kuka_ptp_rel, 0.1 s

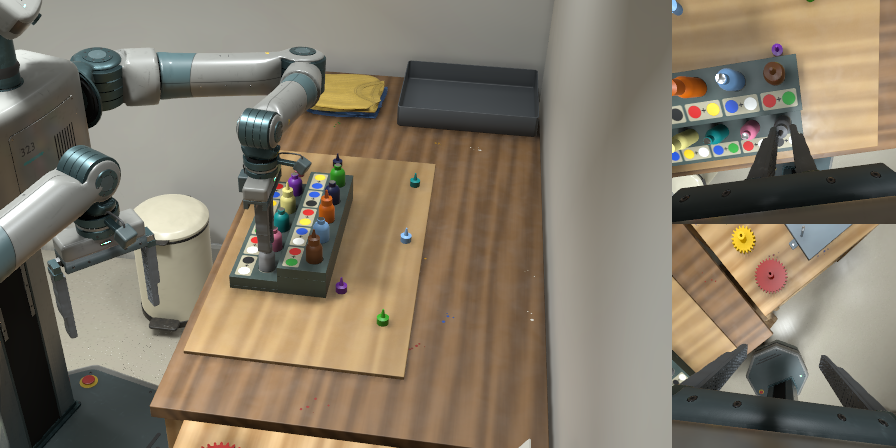R joints 104 56 -79 129 -70 102 -71, 440 -266 248, 0 0 -100, -54 -84 0, 128. L joints 84 41 -80 126 89 -98 98, 485 170 109, 1 0 -100, 24 -97 0, 22. Torso joints 642. Base. Camera 1210 -1159 1211, -32 75 -57, 92 40 0

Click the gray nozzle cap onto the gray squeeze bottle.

L: PTP_REL {A1 0.38, A2 -0.15, A3 0.23, A4 -0.08, A5 0.49, A6 -0.24, A7 0.12}
L: GRIP(21.6)
